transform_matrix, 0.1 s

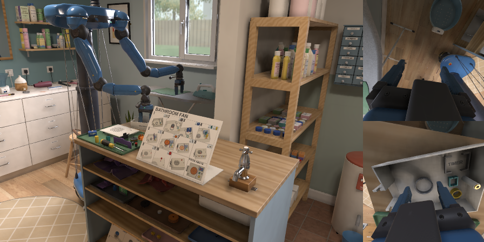R 488 -45 38, 1 1 -100, 99 17 1, 68. L 392 624 121, 0 0 -100, 0 -100 0, 94. Base. Camera 1594 -1594 639, -45 84 -30, 88 47 2
right matrix: -0.169 0.986 0.006 0.488 0.986 0.169 0.007 -0.045 0.005 0.007 -1.000 0.038; gripper: 0.068
left matrix: 1.000 0.001 0.000 0.392 0.001 -1.000 0.000 0.624 0.000 0.000 -1.000 0.121; gripper: 0.094
base: 0.000 0.000 0.000

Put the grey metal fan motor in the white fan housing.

right matrix: -0.161 0.987 0.000 0.490 0.987 0.161 0.000 -0.047 0.000 0.000 -1.000 0.082; gripper: 0.063
